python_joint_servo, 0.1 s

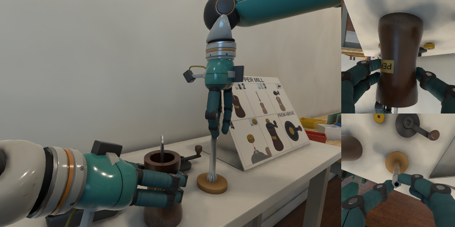R joints 95 99 -87 120 -78 79 -67, 368 -373 135, 0 -1 -100, 29 -96 1, 13, tips 0 -14 146, 12 8 145, -12 25 147. L joints 70 26 -74 104 -135 25 112, 380 -222 76, 14 -90 -41, 99 16 -1, 47, tips 0 32 145, 12 -31 146, -12 -33 146. Torso joints 478. Base. Camera 177 -62 230, 73 -66 -17, -67 -74 0
right.servo_j([1.660, 1.730, -1.510, 2.090, -1.359, 1.385, -1.175])
right.gripper.move(0.013)
right.move_thumb(0.000, -0.014, 0.146)
right.move_index(0.012, 0.008, 0.145)
right.move_middle(-0.012, 0.025, 0.147)
left.servo_j([1.230, 0.445, -1.284, 1.807, -2.360, 0.444, 1.955])
left.gripper.move(0.047)
left.move_thumb(0.000, 0.032, 0.145)
left.move_index(0.012, -0.031, 0.146)
left.move_middle(-0.012, -0.033, 0.146)
torso.move(0.478)
base.move(0.000, 0.000, 0.000)

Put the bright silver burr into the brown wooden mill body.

right.servo_j([1.660, 1.730, -1.509, 2.090, -1.359, 1.386, -1.175])
right.gripper.move(0.000)
right.move_thumb(0.000, -0.011, 0.145)
right.move_index(0.012, 0.000, 0.142)
left.servo_j([1.226, 0.445, -1.283, 1.808, -2.366, 0.442, 1.954])
left.gripper.move(0.031)
left.move_thumb(0.000, 0.000, 0.134)
left.move_index(0.012, -0.006, 0.140)
left.move_middle(-0.012, -0.006, 0.137)
